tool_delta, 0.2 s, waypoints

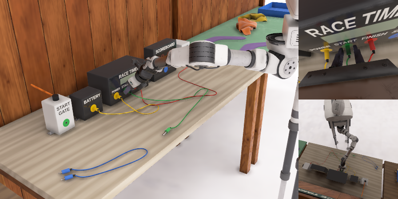R -131 731 1576, -54 73 43, 62 0 78, 31. Base. Camera 781, -2 45 89, 100 4 0

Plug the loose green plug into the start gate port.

R500500496501500499500 B500500500
